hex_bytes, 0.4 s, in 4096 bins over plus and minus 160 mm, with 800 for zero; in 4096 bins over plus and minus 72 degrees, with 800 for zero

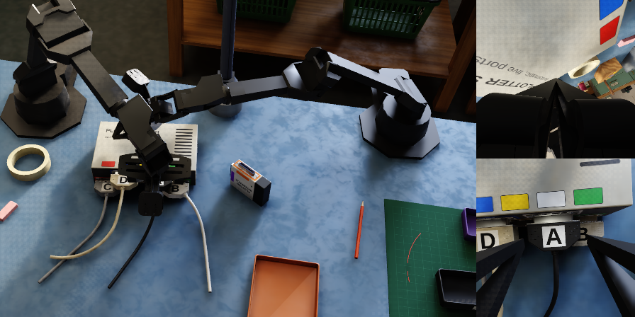R -119 1013 803, -1 93 36, 100 1 0, 66. L -228 998 920, -77 64 8, -44 -43 -79, 0. Camera 1835, 5 76 65, 100 -6 0

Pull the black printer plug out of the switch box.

7EC7F787980080E7F70008657DA88980180980DFFF
